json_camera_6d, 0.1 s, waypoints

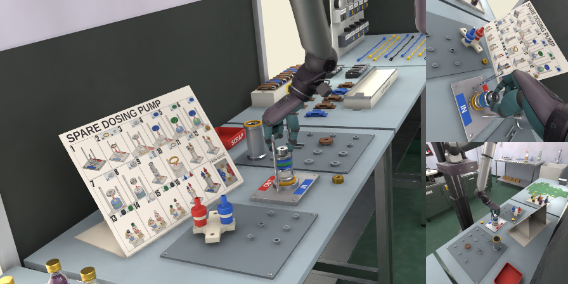R 170 16 1294, 12 90 42, -98 17 -8, 12, tips 14 26 124, 16 64 125, 6 44 68, -10 40 60, -21 40 55. Base. Camera 1369, -13 -94 -32
{"arm": {"position": [0.170, 0.016, 1.294], "rotation": [0.144, 0.406, -0.902, -0.983, 0.167, -0.082], "gripper": 0.012, "thumb": [0.014, 0.026, 0.124], "index": [0.016, 0.064, 0.125], "middle": [0.006, 0.044, 0.068], "ring": [-0.010, 0.040, 0.060], "little": [-0.021, 0.040, 0.055]}, "base": [0.000, 0.000, 0.000]}

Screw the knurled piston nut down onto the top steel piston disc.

{"arm": {"position": [0.172, 0.016, 1.293], "rotation": [-0.280, 0.561, -0.779, -0.937, 0.017, 0.349], "gripper": 0.000, "thumb": [0.017, 0.041, 0.121], "index": [0.017, 0.053, 0.121], "middle": [0.006, 0.044, 0.066], "ring": [-0.010, 0.041, 0.057], "little": [-0.021, 0.040, 0.053]}, "base": [0.000, 0.000, 0.000]}
